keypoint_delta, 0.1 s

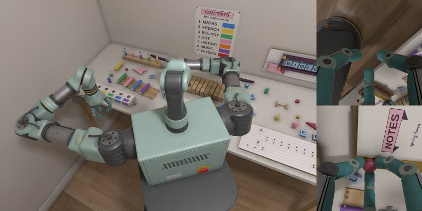R -1 924 827, 0 100 0, -78 0 -62, 18, tips 0 -17 147, 15 10 146, -14 9 147. L -363 781 629, 1 100 0, -69 0 73, 29, tips 0 23 147, 19 -11 147, -20 -11 147. Base. Camera 996, -8 77 63, 99 10 0

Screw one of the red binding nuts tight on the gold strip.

R500500499494501478507501524t499505498i495497498m506495496 L500500500497500503503500496t500500500i500500500m500500500 B500500500
